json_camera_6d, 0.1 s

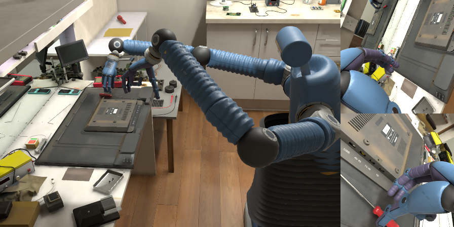R -331 -141 1909, -11 83 55, -28 50 -82, 40, tips 15 14 144, 24 69 142, 6 68 142, -9 31 70. L -107 -78 1314, -4 92 38, 86 22 -45, 116, tips 15 27 139, 24 -111 142, 6 -111 142, -9 -31 71. Camera 952, -3 -85 -52
{"right": {"position": [-0.331, -0.141, 1.909], "rotation": [0.954, 0.242, -0.177, -0.279, 0.502, -0.818], "gripper": 0.040, "thumb": [0.015, 0.014, 0.144], "index": [0.024, 0.069, 0.142], "middle": [0.006, 0.068, 0.142], "ring": [-0.009, 0.031, 0.070]}, "left": {"position": [-0.107, -0.078, 1.314], "rotation": [0.502, -0.310, 0.807, 0.864, 0.222, -0.452], "gripper": 0.116, "thumb": [0.015, 0.027, 0.139], "index": [0.024, -0.111, 0.142], "middle": [0.006, -0.111, 0.142], "ring": [-0.009, -0.031, 0.071]}}

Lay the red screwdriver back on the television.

{"right": {"position": [-0.320, -0.162, 1.892], "rotation": [0.954, 0.240, -0.178, -0.279, 0.502, -0.819], "gripper": 0.039, "thumb": [0.015, 0.014, 0.144], "index": [0.024, 0.069, 0.142], "middle": [0.006, 0.069, 0.142], "ring": [-0.009, 0.031, 0.070]}, "left": {"position": [-0.100, -0.063, 1.288], "rotation": [0.502, -0.311, 0.807, 0.864, 0.221, -0.453], "gripper": 0.116, "thumb": [0.015, 0.027, 0.139], "index": [0.023, -0.111, 0.142], "middle": [0.006, -0.111, 0.142], "ring": [-0.009, -0.032, 0.072]}}
